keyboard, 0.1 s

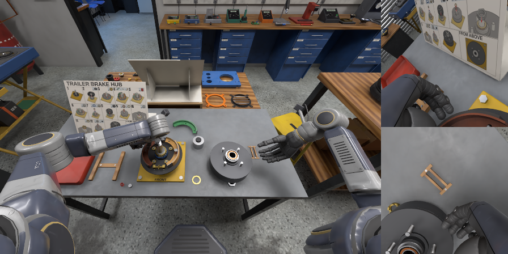R 299 526 320, -90 43 -5, 43 90 8, 64, tips 15 8 124, 21 86 126, 4 86 125, -12 86 122, -28 89 109. L -216 581 373, -3 100 1, 94 3 -35, 17, tips 15 -31 125, 24 -63 125, 6 -62 125, -10 -40 66, -21 -39 60. Base. Head 0 50. Camera 677, 0 77 64, 100 0 0

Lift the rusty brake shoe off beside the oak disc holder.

L> x9 thumb 0 -2 0 index 0 2 0 middle 0 2 0
